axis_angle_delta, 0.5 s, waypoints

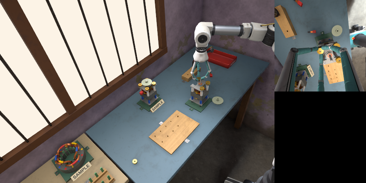R 583 -248 170, -1 0 -100, -69 73 0, 17, tips 0 -14 197, 13 3 198, -12 12 198. Base. Camera 81 603 1004, 59 -43 -68, -69 -71 -15

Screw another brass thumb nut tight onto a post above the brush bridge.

position: 0.1 0.0 0.1; rotation: 0.01 0.01 -1.00 10.2; gripper: 1.8; thumb: 0.0 1.9 -0.7; index: -3.3 0.1 -1.2; middle: 1.9 -3.2 -1.4
base: 0.0 0.0 0.0
